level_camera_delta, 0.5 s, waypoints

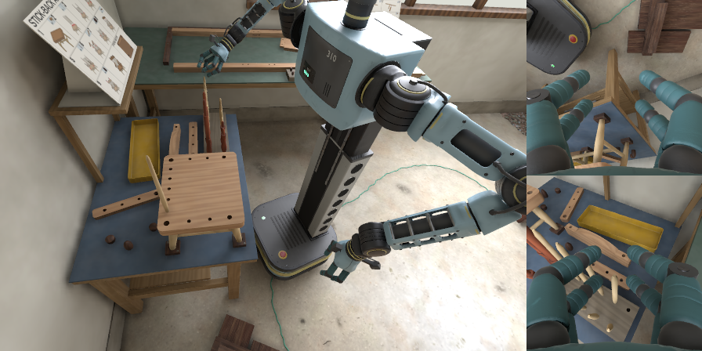R -212 642 1129, -63 56 -54, -64 0 76, 25, tips 19 -21 131, 19 21 131, -19 21 131, -19 -21 131. L 281 789 301, -20 98 7, -33 0 -94, 50, tips 19 33 131, 19 -33 131, -19 -33 131, -19 33 131. Base. Camera 1595, 7 77 63, 100 -9 0

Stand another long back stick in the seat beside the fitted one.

R491534492500500500501t500500500i500500500m500500500r500500500 L500500500500500500499t500500500i500500500m500500500r500500500 B500500500
